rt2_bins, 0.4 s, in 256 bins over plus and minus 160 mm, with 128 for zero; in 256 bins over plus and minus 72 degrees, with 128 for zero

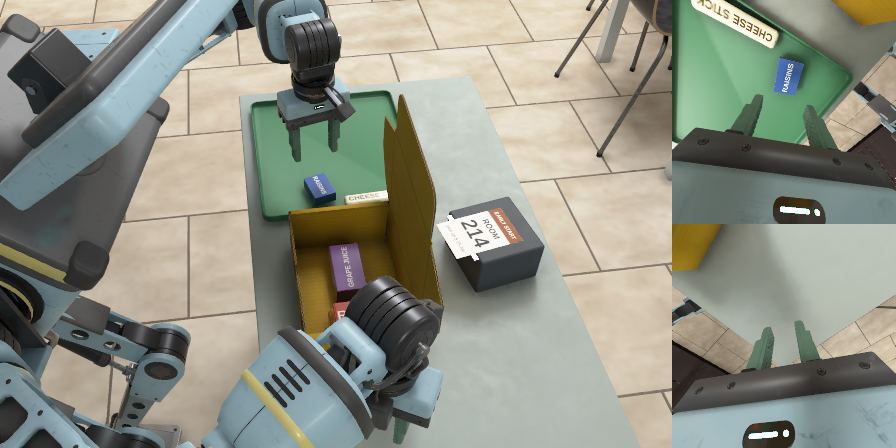R 583 -265 131, 1 0 -100, 96 -29 1, 30. L 442 270 91, 0 0 -100, -88 -47 1, 57. Base. Camera 565 -680 916, -6 68 -73, 100 9 0

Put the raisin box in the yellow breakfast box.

0 128 128 128 128 128 128 184 136 112 82 128 128 129 129 128 128 128
